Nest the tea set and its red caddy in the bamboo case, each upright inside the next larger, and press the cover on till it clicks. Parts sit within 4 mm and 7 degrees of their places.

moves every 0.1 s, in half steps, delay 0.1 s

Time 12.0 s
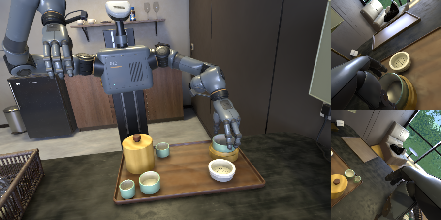C522 R424523405500600500529500404096t517487622i529606623m506607625r482607621e348521461 L544593409500600500471500596093t516509623i529399625m506398625r487459561e555558521

L471476418500490500500
L468504405500488500500r500500502
L470530413500488500500
L478542434500490500500
L488542462498492500500
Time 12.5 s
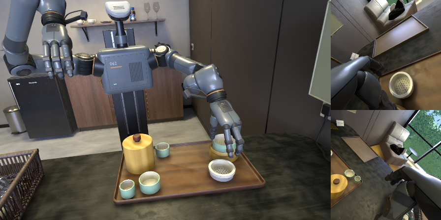C522 R424523405500600500529500404096t517487622i529606623m506607625r482607621e348521461 L536591387499600501462499592095t516509623i529398625m506398625r487460566e538555497

L495534485498494500500r500500501e484504490
L500520498498496500500
hold
hold
hold
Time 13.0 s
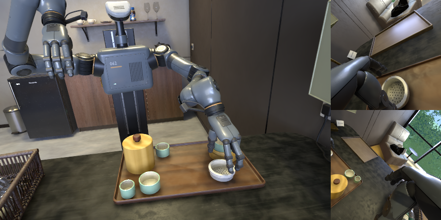C522 R424523405500600500529500404096t517487622i529606623m506607625r482607621e348521461 L535597384500600500458500591095t516509623i529398625m506398625r487460567e536555496

L500512498
L500524498
L498530498
L500528500t500495501i500502500m500502500
L502522500t500490501i499508500m500508500
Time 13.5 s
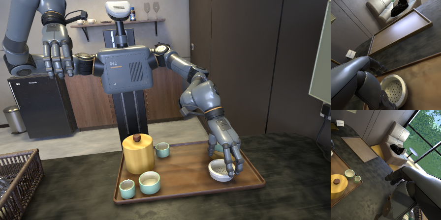C522 R424523405500600500529500404096t517487622i529606623m506607625r482607621e348521461 L535601383500600500458500591095t516509623i529398625m506398625r487460567e535557496

L500514500t500487500i499511500m500512500
L498506500t500489500i499510500m500512500
Lt500500499i500498500m500507500
Lt501496501i500500501m500501500r500499499
Lt501488502i500503501m500503500r500500497
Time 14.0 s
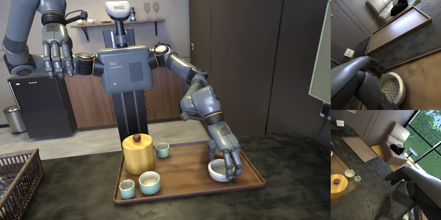C522 R424523405500600500529500404096t517487622i529606623m506607625r482607621e348521461 L535605383500600500458500591079t516501623i528405625m506407625r487460567e534558496

Lt501482502i499508501m500505500
L502498500t500484501m500507500r500500497
L502488500r500500497
L500472500i500507500m500508499r500500497
L498444500500504500500r500500497
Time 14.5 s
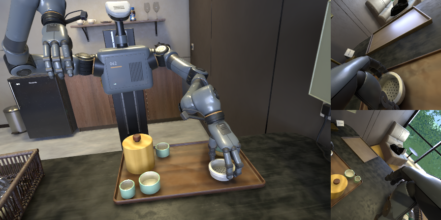C522 R424523405500600500529500404096t517487622i529606623m506607625r482607621e348521461 L535602383500600500458500591076t516499624i528406625m506406625r487460562e535557496

L499422504500508500500m500508500r500500497
L506414520500508500500
L512422539500508500500r500499497
L524458567500508500500e563494557
L532492589500508500500
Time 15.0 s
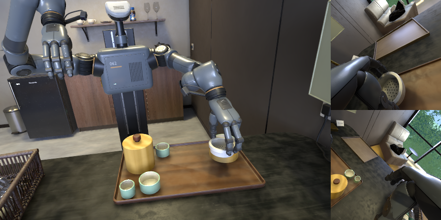C522 R424523405500600500529500404096t517487622i529606623m506607625r482607621e348521461 L538584391500600499465501594076t516499624i528406625m506406625r487459558e544552502

L532510589502508500500
L524510575502508500500t501485501r500499499
L517508553502506500500
L511506535502504500500
L506502518
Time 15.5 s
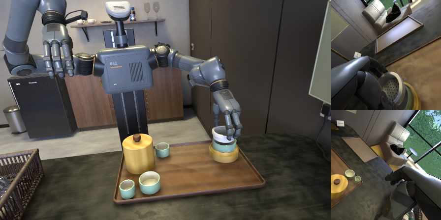C522 R424523406500600500529500404096t517487622i529606623m506607625r482607621e348521461 L543585408500600500470500595076t516499624i528406625m506406625r487458557e555554518

L503500505500502500500
hold
hold
L500512500503500497500
L500522500505500495500
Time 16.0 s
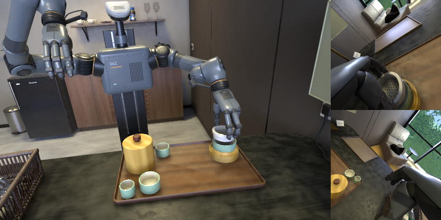C522 R424523405500600500529500404096t517487622i529606623m506607625r482607621e348521461 L544586409500600500472500596076t516499624i528406625m506406625r487458557e556555520

L500528500
L500528500500500498500t501489501i500505501m500506500r500499500
L500524500t500496500i500502500m500502500r500499500
L500514500t500501500i500499500m500499500r500501500
Lt500501500i500499500m500499500r500501500
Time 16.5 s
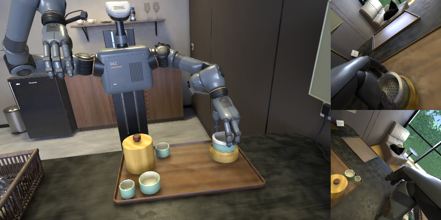C522 R424523405500600500529500404096t517487622i529606623m506607625r482607621e348521461 L544593409503600502472499596078t516500624i528406625m506405625r486457556e555557520

Lt500502500i500498500m500498500
Lt500502500i500498500m500497500
L500496500t500506500i501494500m500493500r500500502
L498484500m500494500r500501505
L493472496t501498500i500503500m500504500r500502510
L472470477i500505500m500505500
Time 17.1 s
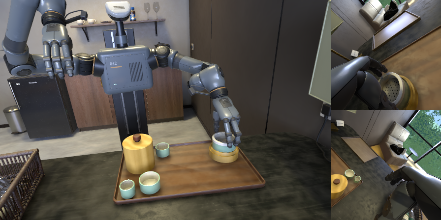C522 R424523405500600500529500404096t517487622i529606623m506607625r482607621e348521461 L544592409503600502472499596091t516506624i529399625m506399625r487459558e555557520

L448478456
L429492441500500502500t500497500i500503500m500504500e459494436
L420506437t500499500i500501500m500502500e451494434
L417512439t500494501i500503501m500504500r500499498
L416512443t500501500i500499500m500501500r500499500
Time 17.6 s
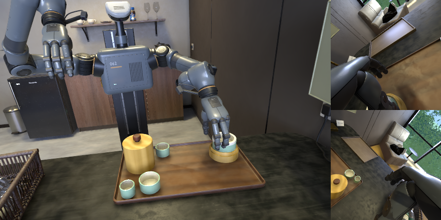C522 R424523405500600500529500404096t517487622i529606623m506607625r482607621e348521461 L530588397502600502472499596079t517501624i528406625m506405625r487460567e546555506

L414512446t500496500i500502500m500503500r500500499
L411512450498500502500t500491500i500504500m500505500r500500498
L408514455t501485501i500507501m500507500r500500497
L407512459t500503500i500498500m500499500r500500501
L404512462t500508499i500498499m500496500
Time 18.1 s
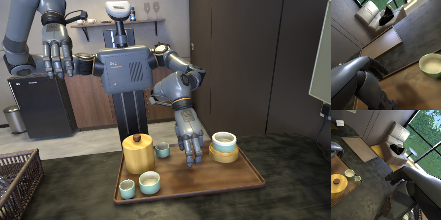C522 R424523405500600500529500404096t517487622i529606623m506607625r482607621e348521461 L503592382501600502472499596061t517489625i527411626m506412625r487459564e524554489

L405512465498500502500r500500503
L416512471
L431508479
L452506485
L469504491498500502500
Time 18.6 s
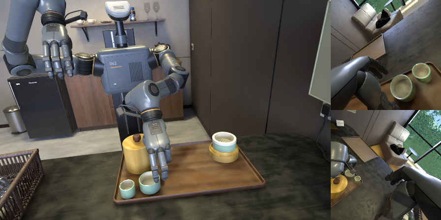C522 R424523405500600500529500404096t517487622i529606623m506607625r482607621e348521461 L483595374500600501472499596075t517499624i528408625m506407625r487460567e508552482

L484500497
hold
L500500500
hold
L500502500
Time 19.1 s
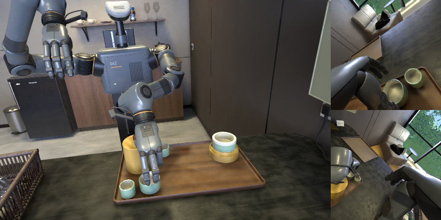C522 R424523405500600500529500404096t517487622i529606623m506607625r482607621e348521461 L479595373500600500472500596075t517499624i528408625m506407625r487460567e504552481

L500510500e502498500
L500522500e502502500
L500528500
L500528500t500497500i500503500m500503500
L500520500t500492500i499509500m500508500
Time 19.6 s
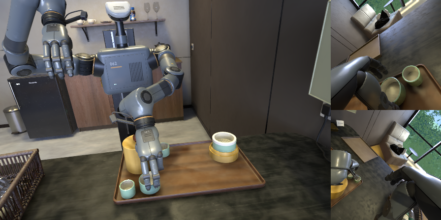C522 R424523405500600500529500404096t517487622i529606623m506607625r482607621e348521461 L478600373500600500472500596075t517499624i528408625m506407625r487460567e504553482

L500514500t500488500i499513500m500512500
Lt500488500i499512500m500512500
Lt500489500i499508500m500512500
Lt500497500i500501500m500500499
Lt501490500i500503500m500502499r500500498
Lt501483499i500505500m500504499r500500497
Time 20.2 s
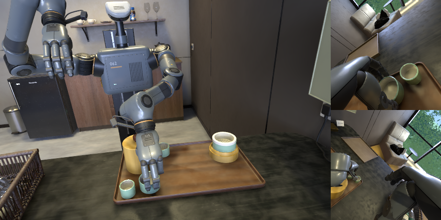C522 R424523405500600500529500404096t517487622i529606623m506607625r482607621e348521461 L478602373500600500472500596058t517492624i527418625m506417625r487460567e503554482

L502498502i499507500m500507499
L503488503t501483498i499509499m500509498r500500497
L511478507r500500497
L533466518
L558462533m500508499r500500497
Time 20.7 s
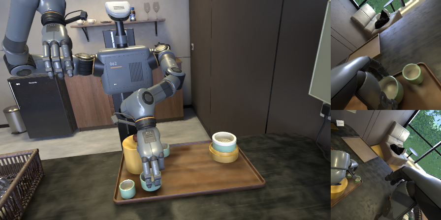C522 R424523405500600500529500404096t517487622i529606623m506607625r482607621e348521461 L480599374500600500472500596057t517490624i527418625m506417624r487459562e505554482

L579460542
L588462548
L589462550r500499497e587502544
L589462550e582494547
L589462550e575492549
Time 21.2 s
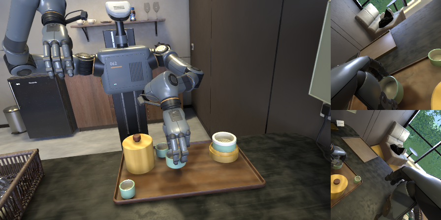C522 R424523405500600500529500404096t517487622i529606623m506607625r482607621e348521461 L502589386500600499472500596057t517490624i527418625m506417624r487459558e528556491

L591464553
L591466551r500499499
L591468551
L591472551
L589476550
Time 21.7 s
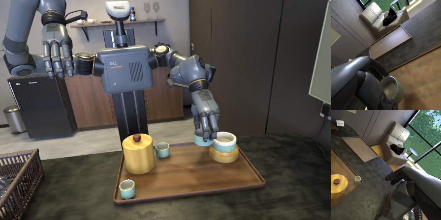C522 R424523405500600500529500404096t517487622i529606623m506607625r482607621e348521461 L526580400500600500472500596057t517490624i527418625m506417625r486458556e546554505

L580488544e541488554
L567498537e532490548
L544510524e519498533
L522518513
L507512506
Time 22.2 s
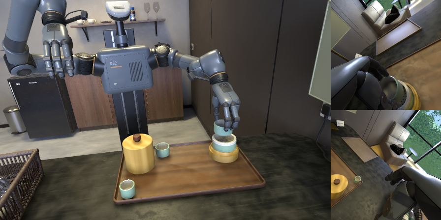C522 R424523406500600500529500404096t517487622i529606623m506607625r482607621e348521461 L543580410500600500472500596057t517490624i527418625m506417625r486458556e556553519

L502504500
hold
hold
L500512498
L501526496
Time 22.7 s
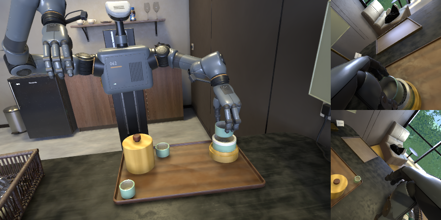C522 R424523405500600500529500404096t517487622i529606623m506607625r482607621e348521461 L544581410500600500472500596057t517490624i527418625m506417625r486458556e556553520

L501534496
L500534498t501488499i500506499m500506499
L500528500t500496500i500502500m500502500
L500518502t500501500i500499500m500499500
Lt500501500i500499500
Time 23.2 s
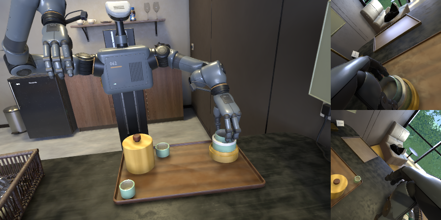C522 R424523405500600500529500404096t517487622i529606623m506607625r482607621e348521461 L544590409500600500472500596058t516491623i527417624m506416625r486458556e555556520

Lt500502500i500498500m500498500
Lt500502500i500498500m500497500
L500496500t500505500i501494500m500494500r500501502
L496486499t500507500i501492500m500493500r500501505
L484474498t500501500i500498500m500499500r500501505
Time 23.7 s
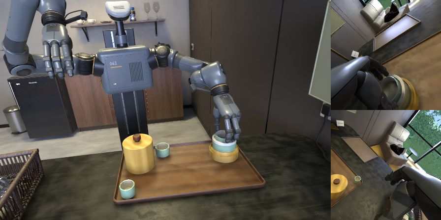C522 R424523405500600500529500404096t517487622i529606623m506607625r482607621e348521461 L544589409500600500472500596067t516495624i527413625m506411625r487458557e555557520

L452478494r500501505
L422492491t501496500r500501505
L402506491r500501505
L395512493
L393520503e474514470
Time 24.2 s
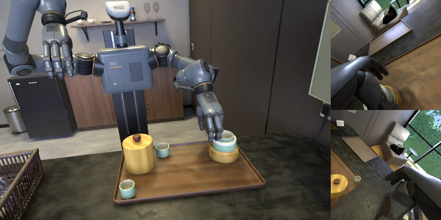C522 R424523405500600500529500404096t517487622i529606623m506607625r482607621e348521461 L523587407500600500472500596066t517495624i527412625m506411625r487460566e550559513

L395522512
L397522520
L400522527
L412520528500500500500
L426516527
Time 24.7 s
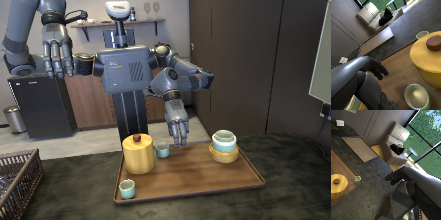C522 R424523405500600500529500404096t517487622i529606623m506607625r482607621e348521461 L496593412500600500472500596066t517494624i527412625m506412625r487460566e543564507

L448512521
L466510513500500500500
L484506507
hold
hold
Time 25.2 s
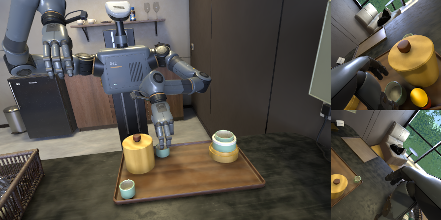C522 R424523405500600500529500404096t517487622i529606623m506607625r482607621e348521461 L488595415500600500471500596066t517494624i527412625m506412625r487460566e540567506

hold
L500510502
L500522502
L498528502
L500526500t500497500i500503500m500503500
L500522500t500492500i499509500m500508500e502502502
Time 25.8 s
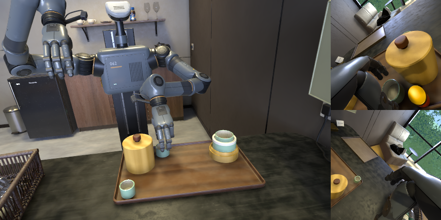C522 R424523405500600500529500404096t517487622i529606623m506607625r482607621e348521461 L488599416500600500472500596066t517494624i527412625m506412625r487460566e540568507

L500516500t500488500i499512500m500512500
Lt500488500i499512500m500512500
Lt500490500i499512500m500512500
Lt500499500i500501500m500501499
Lt501491499i500502499m500502498r500500498
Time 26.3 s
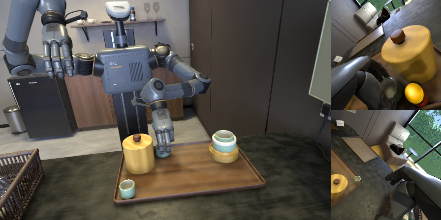C522 R424523405500600500529500404096t517487622i529606623m506607625r482607621e348521461 L488602416500600500472500596048t517487624i526423625m506422625r487460566e540569507

Lt501484498i500503499m500504498r500500497
L500498500t501483497i500506499
L502488500t501483497i499509499m500509498r500500497
L504472501r500500497
L523454499t502484498i499510499m500510498
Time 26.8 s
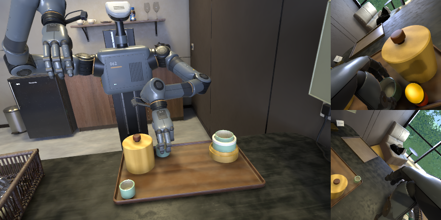C522 R424523405500600500529500404096t517487622i529606623m506607625r482607621e348521461 L488601416500600500471500596047t517485623i526422625m506421625r487460563e541568507

L544442495r500500497
L567440494
L582444491
L592450490i499508499r500499498e534468524
L594454490e532466523
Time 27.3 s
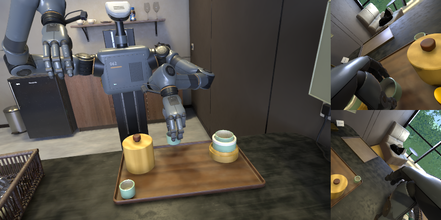C522 R424523405500600500529500404096t517487622i529606623m506607625r482607621e348521461 L504586414500600500472500596047t517486624i526423625m506422625r487460559e548561511

L594458490e529470525
L596462491r500499498e526472522
L598464491
L596470491
L586484490
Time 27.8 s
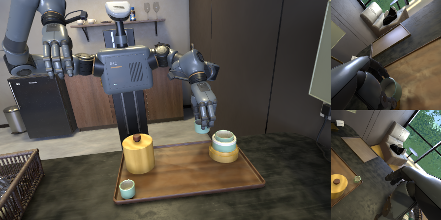C522 R424523405500600500529500404096t517487622i529606623m506607625r482607621e348521461 L527577412500600500471500596047t517486624i526423625m506422625r487458557e554554516

L571498493
L546510496
L523516497
L508514500
hold
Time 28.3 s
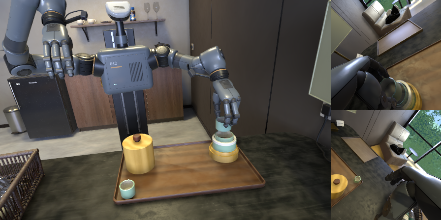C522 R424523405500600500529500404096t517487622i529606623m506607625r482607621e348521461 L544578410500600500471500596047t517486624i526423625m506422625r487458556e556553519

hold
hold
hold
L501508496
L501520494
L499528496
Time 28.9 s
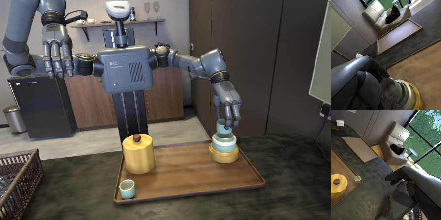C522 R424523405500600500529500404096t517487622i529606623m506607625r482607621e348521461 L544580409500600500471500596047t517486624i526423625m506422625r487458556e555554519

L500528498
L500526500
L500524500t501487499i500506499m500506499r500499500
L500518500t500496500i500502500m500502500
L500512500t500501500i500499500m500499500r500501500
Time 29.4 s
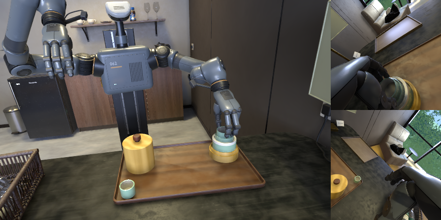C522 R424523405500600500529500404096t517487622i529606623m506607625r482607621e348521461 L544587409500600500471500596048t517486624i526423625m506422625r486457556e555557520

Lt500501500i500499500m500499500r500501500
Lt500501500i500498500m500498500
Lt500502500i500497500m500497500
L500498500t500505500i501494500m500494500r500500502
L497486497t500507500i501492500m500490500r500501505
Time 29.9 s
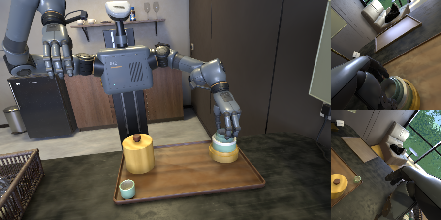C522 R424523405500600500529500404096t517487622i529606623m506607625r482607621e348521461 L544587409500600500471500596053t517489624i527420625m506419625r487458556e555557520

L491474496t500505500m500493500r500501505
L493478496r500501506e487516487
L496492499r500501506e471548483
Li500499500e461564483
Lr500500503e453564479
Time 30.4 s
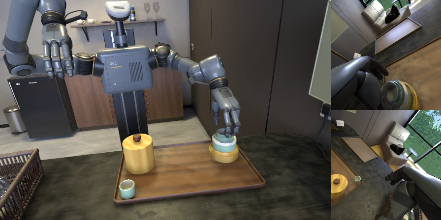C522 R424523405500600500529500404096t517487622i529606623m506607625r482607621e348521461 L543583408500600500471500596066t516495624i527413625m506412625r487460566e549565516

Le447560478
L500502502e442554475
Le438548474
L498502500e435542471
L498502500502500500500e433534471
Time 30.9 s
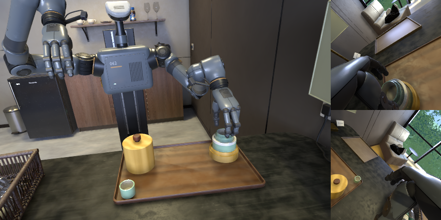C522 R424523405500600500529500404096t517487622i529606623m506607625r482607621e348521461 L543583408500600499471501596066t516495624i527412625m506412625r487460567e537577511

L496502499t500499500i500501500m500502500e433526471
L473498482t500495500i500504500m500505500
L444496459
L424498444t500499500i500499500m500501500
L415504440t500496500i500502500m500502500r500500499
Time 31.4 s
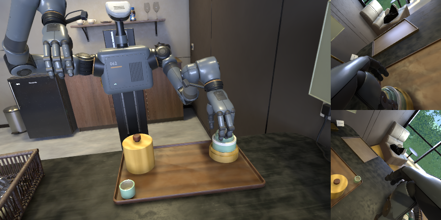C522 R424523406500600500529500404096t517487622i529606623m506607625r482607621e348521461 L535583402500600500471500596059t517491624i527415625m506416625r487460567e523581503

L411510439t501500500i500501500m500501500r500500501
L408512443t500497500m500502500r500500499e464474467
L408514445t500500499r500500501e474468470
L407516447t499500500i500501500e482462471
L406516451t500501500e486456470
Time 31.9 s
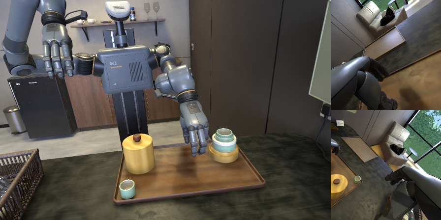C522 R424523405500600500529500404096t517487622i529606623m506607625r482607621e348521461 L508587385500600501471499596056t517489623i527416625m506417625r487460567e512571491

L406516454498500500500e482452469
L405516458e474450470
L402516460e452452469
L400516463e426456471
L399516465
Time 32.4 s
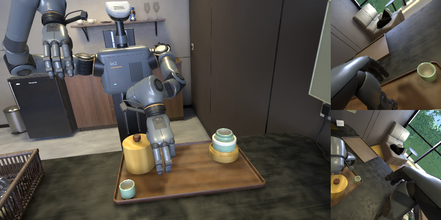C522 R424523405500600500529500404096t517487622i529606623m506607625r482607621e348521461 L482592374500600501471500596057t517490624i527417625m506417625r487460567e500558483

L410516472
L425514479e410446490
L442510485500502502500e418440498
L463502492e449454501
L485494493498500502500e480470500
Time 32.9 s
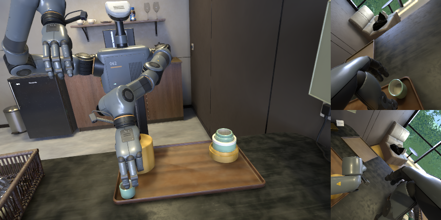C522 R424523405500600500529500404096t517487622i529606623m506607625r482607621e348521461 L464595368500600501472499596057t517490624i527417625m506417625r487460567e480546480

L487494493e496472499
L491498496498500500500e502468498
L502502500500498500500e505474495
L508500502e505486497
Le500502498
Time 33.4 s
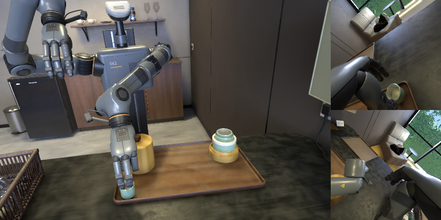C522 R424523406500600500529500404096t517487622i529606623m506607625r482607621e348521461 L463595368500600500472500596057t517490624i527417625m506417625r487460567e478538480

hold
hold
L500508498498508500500e520492494
L500518498498522500500e545488492
L504526499496532499500
